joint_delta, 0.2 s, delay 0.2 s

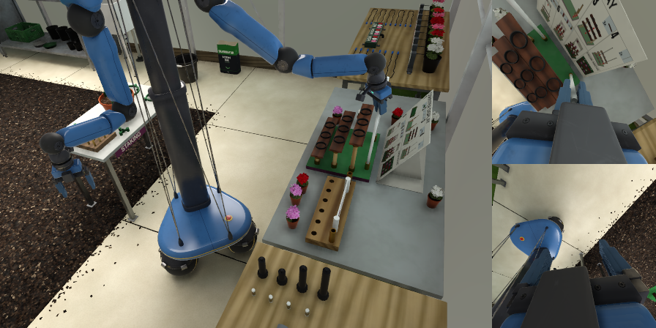R joints 52 -9 114 0 -105 -52, 266 -450 220, 0 0 -100, 0 -100 0, 94. L joints 49 46 53 -12 -84 40, 476 749 337, 0 33 -94, 100 0 0, 16. Torso joints 832. Base. Camera 1369 -110 1097, -72 22 -66, 36 93 -8

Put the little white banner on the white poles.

L500502498501498499514 B500500500
